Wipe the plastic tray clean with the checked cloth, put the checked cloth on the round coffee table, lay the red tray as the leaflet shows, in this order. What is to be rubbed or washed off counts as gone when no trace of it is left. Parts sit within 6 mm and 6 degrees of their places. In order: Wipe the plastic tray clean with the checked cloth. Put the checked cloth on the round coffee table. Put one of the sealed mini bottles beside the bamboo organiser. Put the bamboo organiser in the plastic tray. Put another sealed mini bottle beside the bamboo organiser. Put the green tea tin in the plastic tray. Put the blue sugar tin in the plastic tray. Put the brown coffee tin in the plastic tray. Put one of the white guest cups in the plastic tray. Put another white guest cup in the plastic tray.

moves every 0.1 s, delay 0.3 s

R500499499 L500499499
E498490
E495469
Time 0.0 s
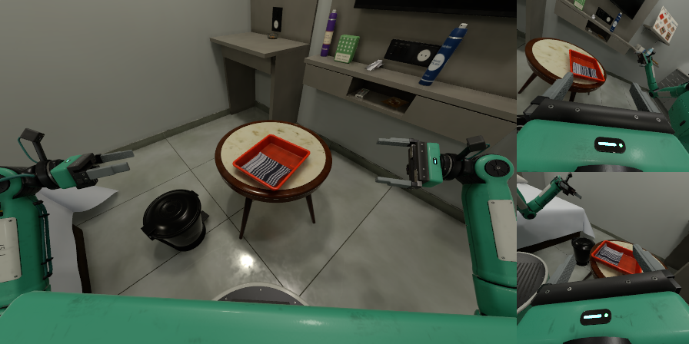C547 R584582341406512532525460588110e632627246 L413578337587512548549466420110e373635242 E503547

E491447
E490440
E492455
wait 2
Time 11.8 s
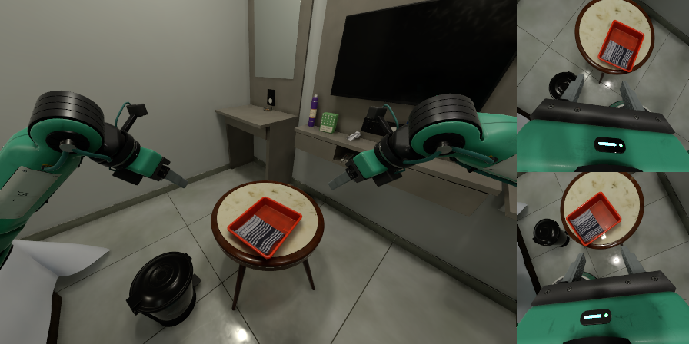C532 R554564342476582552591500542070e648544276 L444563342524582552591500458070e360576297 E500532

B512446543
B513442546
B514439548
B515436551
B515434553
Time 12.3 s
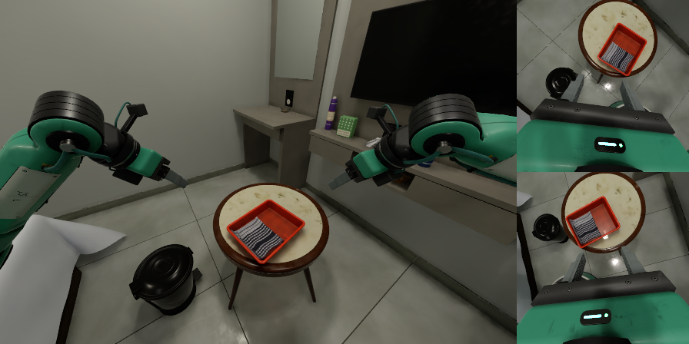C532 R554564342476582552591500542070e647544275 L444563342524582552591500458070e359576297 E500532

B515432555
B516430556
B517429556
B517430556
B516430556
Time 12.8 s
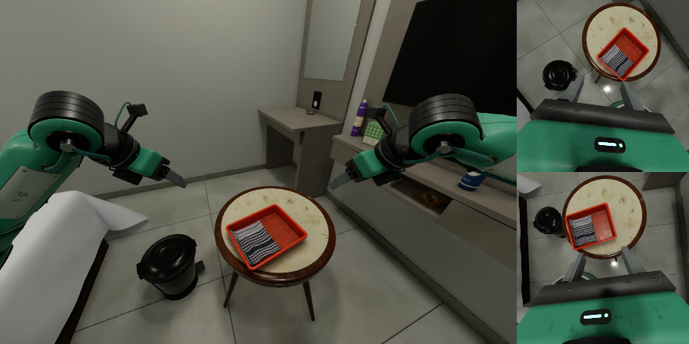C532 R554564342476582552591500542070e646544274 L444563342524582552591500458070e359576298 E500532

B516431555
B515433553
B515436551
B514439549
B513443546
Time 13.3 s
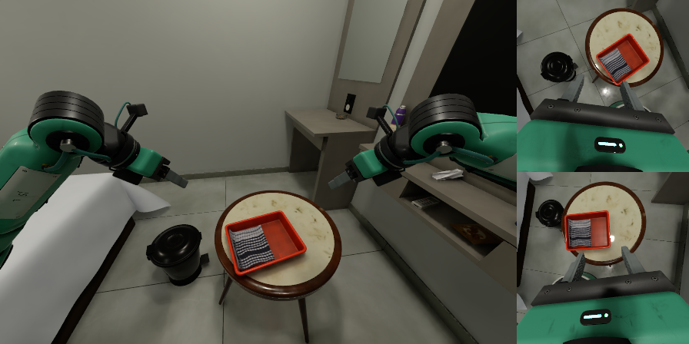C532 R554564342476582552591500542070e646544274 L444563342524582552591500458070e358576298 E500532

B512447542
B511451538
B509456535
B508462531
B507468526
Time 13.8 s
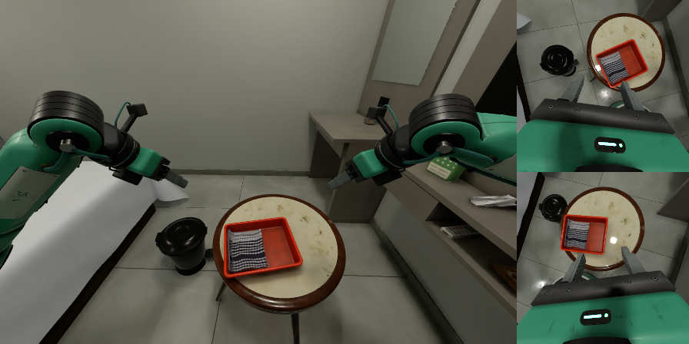C532 R554564342476582552591500542070e647544275 L444563342524582552591500458070e359576297 E500532

B505474521
B504480516
L499499498 B503486510
B501493505
hold
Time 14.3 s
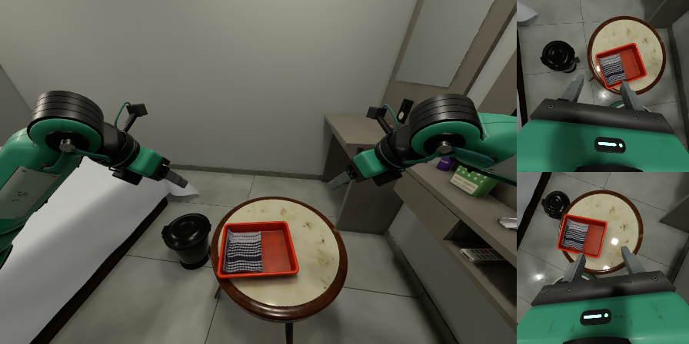C532 R554564342476582552591500542070e648544277 L444563342524582552591500458070e360576296 E500532

hold
hold
hold
hold
hold
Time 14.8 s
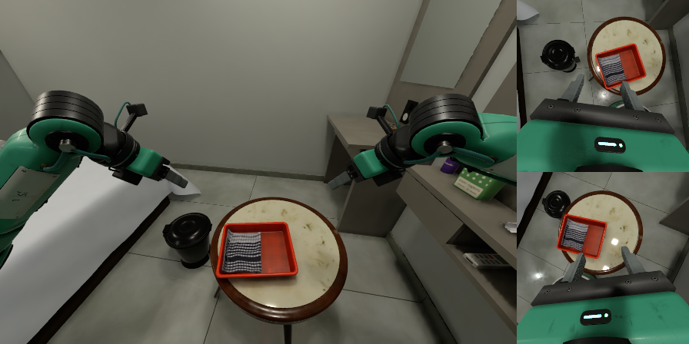C532 R554563342476582552591500542070e649544278 L444563342524582552591500458070e361576295 E500532

R499500499 L500500499
R498505499500498500500 L503505501500502500500e498497497
R497513499500494500497 L506512503499503501500e495496495
R494525499500490500500 L511524506499506502500e498505497
R491536499500486500500 L517535510498509502500
R488544499500483500500 L520543512497511502500
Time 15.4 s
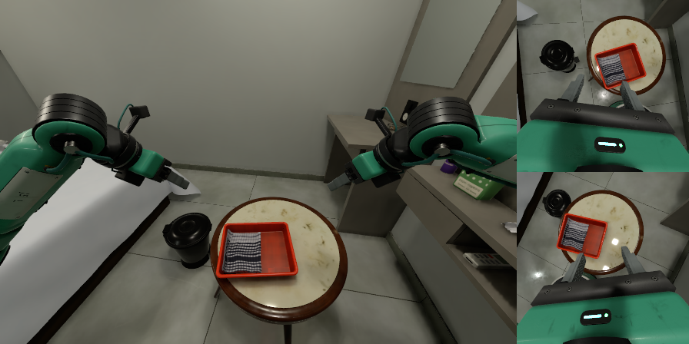C532 R553565342475582551590500545070e649545278 L445565342525582551590500457070e360575295 E500532

R488546499500482501496 L521545513497512503500
R488546498500482501500 L521546513498512503500
R488547498500482501497e499516503 L521546513498512503500
R488547498501482500500 L521547513497512503500
R489546498501482500500 L521547513497512503500
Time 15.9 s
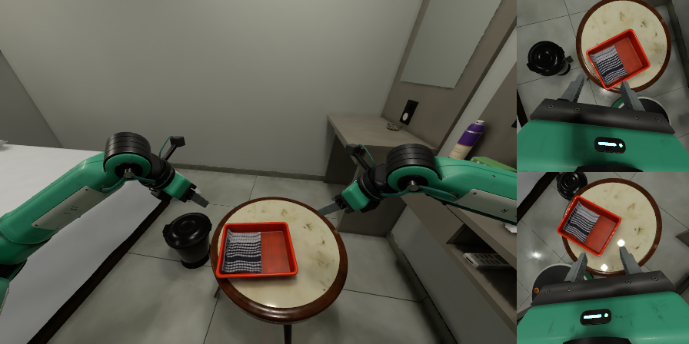C532 R548587342461582542573500568063e651554277 L455586349529586542581502441070e363583296 E500532

R489546497500481500500 L522546513498512502500
R489546498500481501496 L521546513498512502500
R488546498500482501500e491517514 L520546513497511503500
R489547497500482500497e489517516 L521546513498511503500
R489546497500482500500e488517517 L521546513498512503500
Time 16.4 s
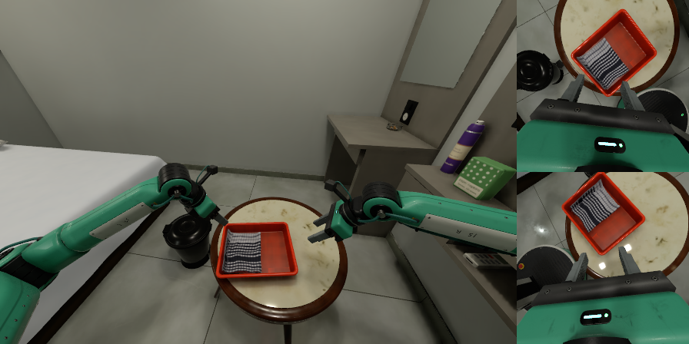C532 R541614342449582526545500589056e650564280 L466613356533589530565502424070e370595299 E500532

R490546498500482500500 L520546513498512503500
R490544498500483500500 L519543512498511502500
R491540498500485500500 L517538510498510502500
R494529498501488500500 L513527507498507502500
R496517498501492500497 L508516504499504501500
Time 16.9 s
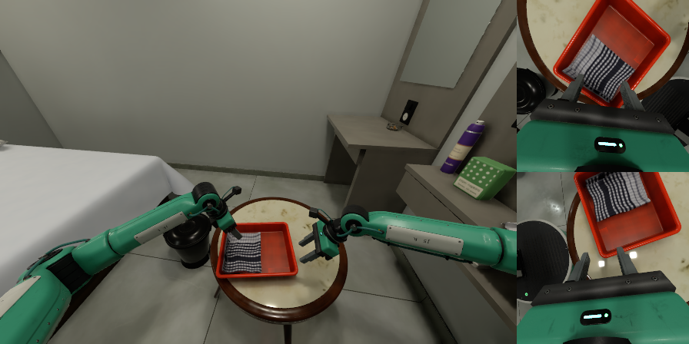C532 R535640341443582507512500599053e644574288 L477639364533593518546501411070e382605304 E500532

R498507499 L503506502
L500501500
hold
hold
hold
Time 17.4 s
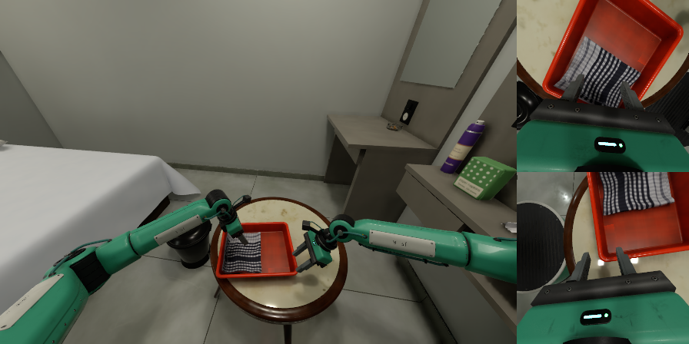C532 R533651341443582498496500600050e639581292 L482650367532594513537500407070e389609307 E500532

hold
R495502498 L500505500
R489506497 L500512500
R481512496 L500521500
R475516496 L500528501
R473519495 L500531501
R477521495e482512515 L500530501
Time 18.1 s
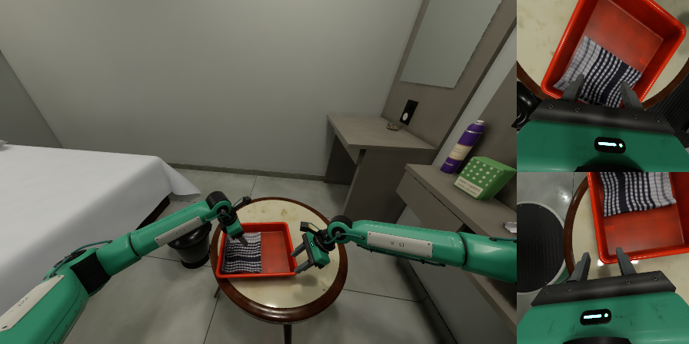C532 R531653340443582498497500600050e638582294 L482653367532594513538500407070e389610306 E500532

R485521496e486510511 L500525500
R493520498 L500520500
R498517499 L500515499
R499513499 L500512499
R500507499 L500506499
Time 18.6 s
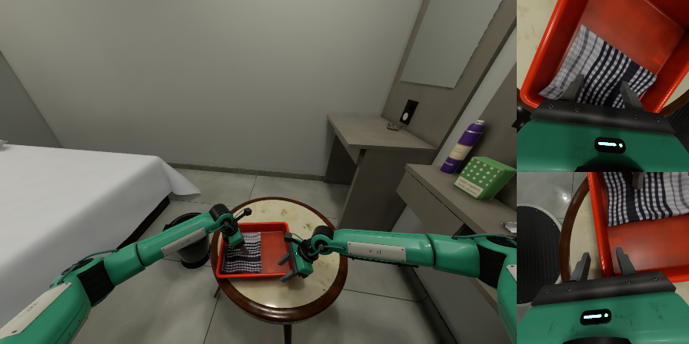C532 R519664338443582498497500600050e629588301 L482669368532594513537500407070e392616303 E500532

hold
hold
R500499500500500500460
R500499500500500500460
R500499499500500500461
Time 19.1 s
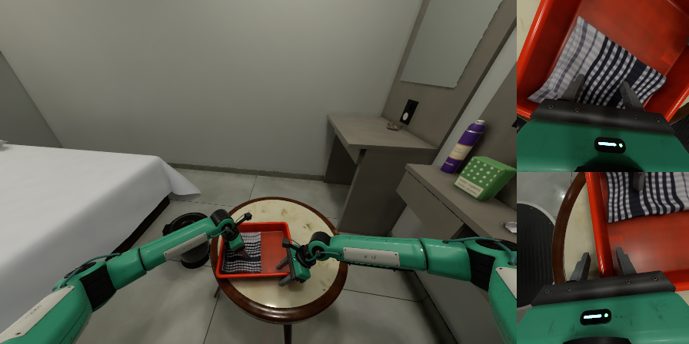C532 R518670338443582498497500600050e628591301 L482674368532594513537500407070e392618302 E500532

hold
hold
hold
L500500500
L500501500
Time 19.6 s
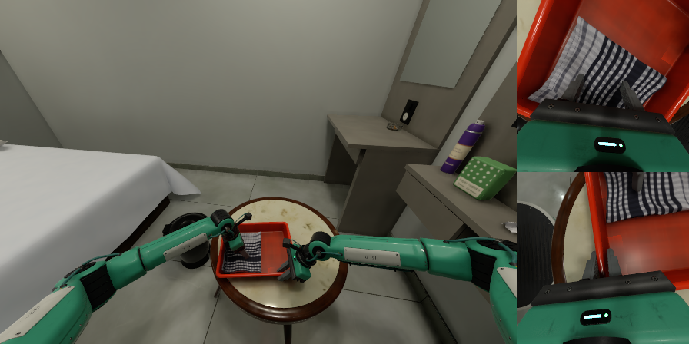C532 R518669338443582500497498600018e628591301 L482674368532594513537500407070e392618303 E500532

L500502499
L500502499
hold
L500501500
L500502500
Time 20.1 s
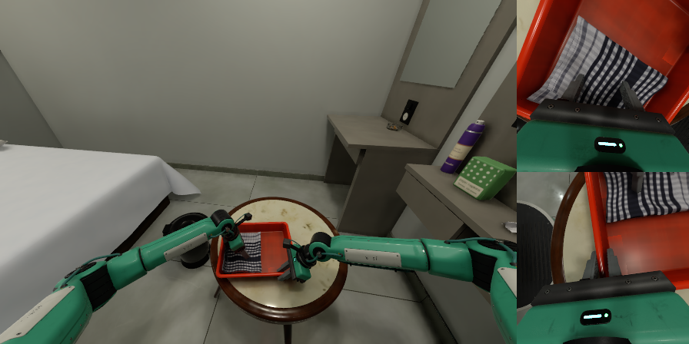C532 R518669338442582500497497600017e628591301 L482675368532594513537500407070e393618303 E500532

hold
L499501499
hold
hold
hold
L500502499
L500503499
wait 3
L499503499500500500490
L499503499500500500490
L500503499499500500490
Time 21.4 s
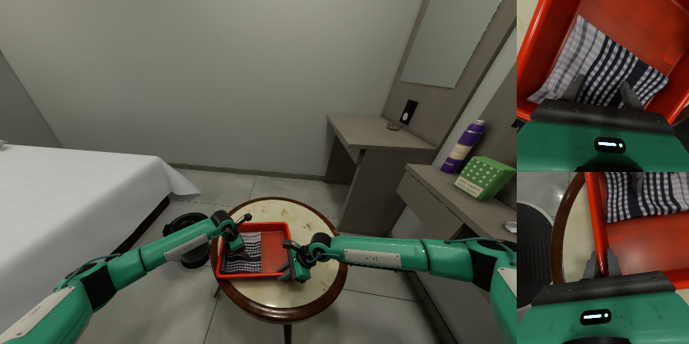C532 R518670339442582501497497600017e628591301 L482675368532594513537500407070e393618303 E500532

hold
hold
hold
L499502499500500500490
L499503499500500500490
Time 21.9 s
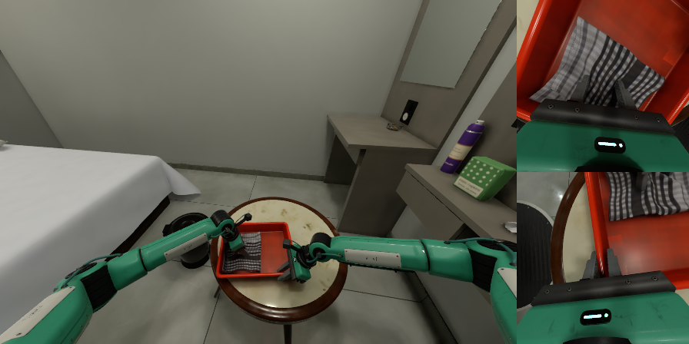C532 R518670339442582501497497600017e628591301 L482675368532594513537500407050e393618303 E500532

L500503499500499500490
hold
hold
hold
hold
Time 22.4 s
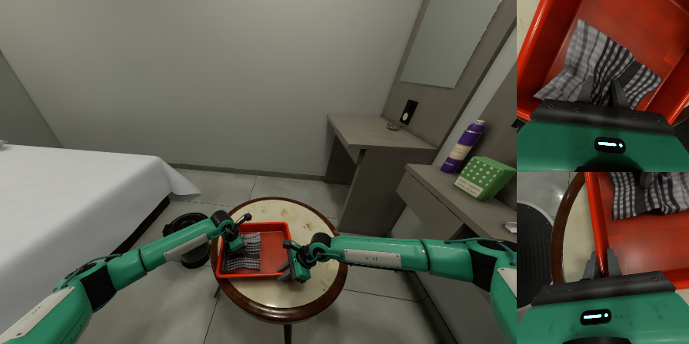C532 R518670339442582501497497600017e628591301 L482675368532594514538500408030e393618302 E500532

hold
hold
hold
L499503498
hold
hold
hold
hold
hold
hold
hold
hold
L499504499
hold
L499503499
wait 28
L499503499499500501490
L499503499499500501490
L499504498500500500490
L499503498
L499503498500500501497
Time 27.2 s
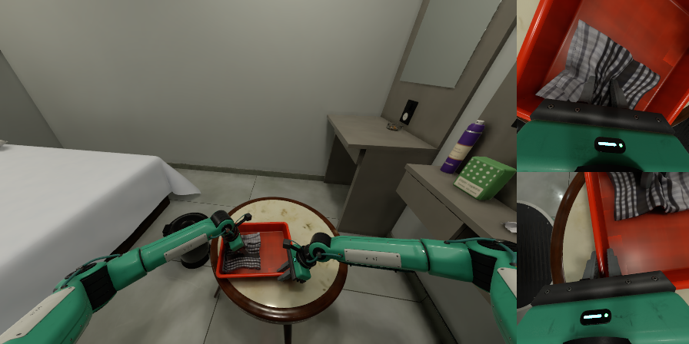C532 R518670339442582501497497600017e628591301 L482675368532594513538500408021e393618303 E500532

hold
L500503499499501500494
L500503499499500500494
L500503499500500500495
L500503499500500500495
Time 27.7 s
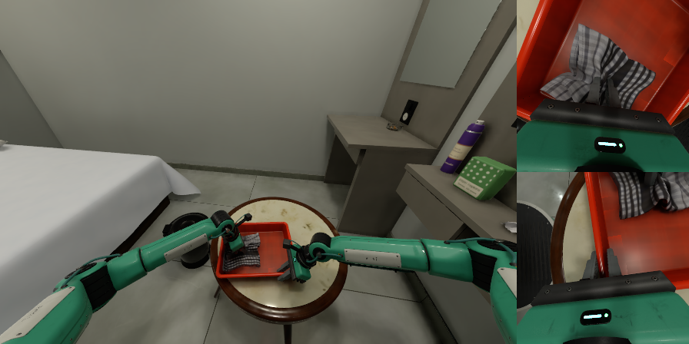C532 R518670339442582501497497600017e628591301 L482675368532594514538501408012e393618302 E500532

hold
hold
L494505502499500502500
L485506509498500504500
L476507517497500506500
L470508522496500509500
